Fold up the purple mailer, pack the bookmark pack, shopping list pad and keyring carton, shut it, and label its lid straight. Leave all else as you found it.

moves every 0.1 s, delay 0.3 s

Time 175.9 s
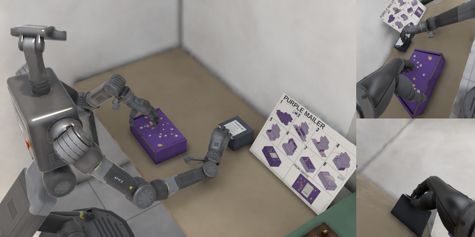C542 R546828593533542584515409540000t514540624i521553625m504552625r488550622l472550610e466817502 L464817595500600500400500506084t515502624i521404626m504404625r487404621l473403606e390819630

R485457492e508488467
R490472495e506491479
Re502497493
hold
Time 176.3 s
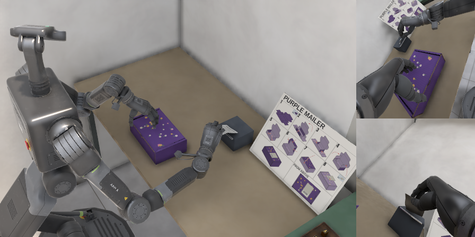C542 R538816588533542584515409540000t515541624i521553625m504552625r488548621l472550610e463818486 L463817594500600500400500507084t515502624i521404626m504404625r487404621l473403606e390819630

hold
hold
B500501500
B498508499
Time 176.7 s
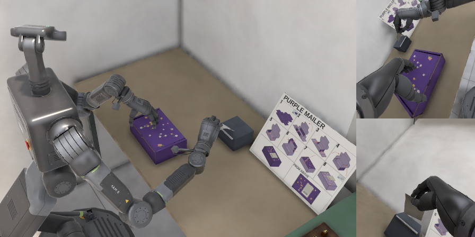C542 R535807586532543584515409540000t515541624i521553625m504552625r488548621l472550610e464816481 L463817595500600500400500506084t515502624i521404626m504404625r487404621l473403606e390819630

B495521498
Rt500509497m500498499 B492536497
B489547496
B487554495
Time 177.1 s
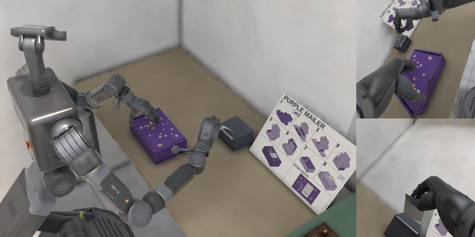C542 R535807586532542585515409539000t515541624i521553625m504552625r488548621l472550610e463816482 L463817595499600500400499507084t515502624i521404626m504404625r487404621l473403606e389819631

B487555495
B488552495
B490543496
B493532497
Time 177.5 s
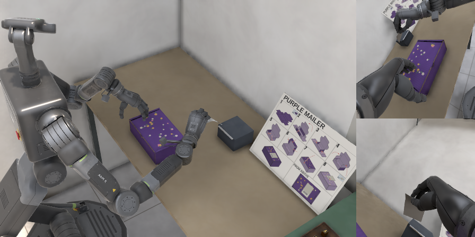C542 R521806599533542584515409540000t515541624i521553625m504552625r488548621l472550610e449816495 L449817609500600500400500508084t515502624i521404626m504404625r487404621l473403606e376819645

B496518498
hold
hold
hold
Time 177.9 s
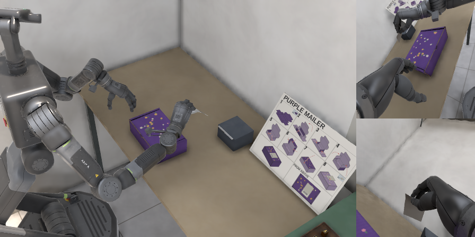C542 R508806612535542584516409540000t515541624i521553625m504552625r488548621l472550610e435816508 L436817623500600500400500509084t515502624i521404626m504404625r487404621l473403606e365819659

hold
hold
hold
hold
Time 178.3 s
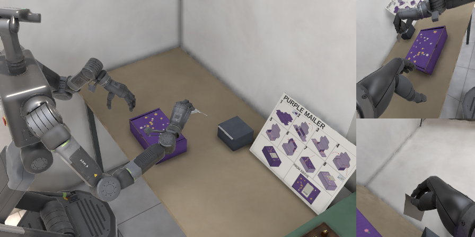C542 R508807611535542584516409539000t515541624i521553625m504552625r488548621l472550610e434816509 L436817622500600500400500509084t515502624i521404626m504404625r487404621l473403606e364819660

hold
R478499488504502503500 L520499497498491502500t500497500i500502500m500503500r500503500l499501501e519489503
R457498476508503507500t499509497 L541499494496482503500t500492500i500507500m500509500r500509500l500506503e537477505
R445499469510504508500 L553499492495477503500t500488500i500511500m500512500r500512500l500511503e546468504
